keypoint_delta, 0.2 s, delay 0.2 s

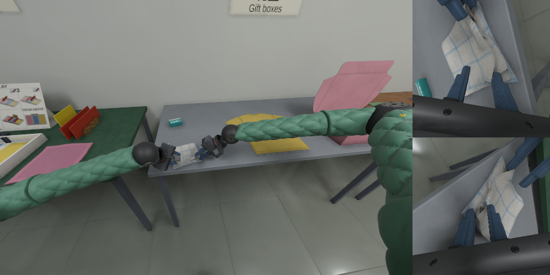R -36 518 495, -71 70 3, -70 -71 8, 20. L -149 509 471, 32 74 59, -36 67 -65, 36. Base. Camera 551, 0 62 78, 100 0 0

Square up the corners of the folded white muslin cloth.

R521497499 L486501474503494505497505494 B500500500
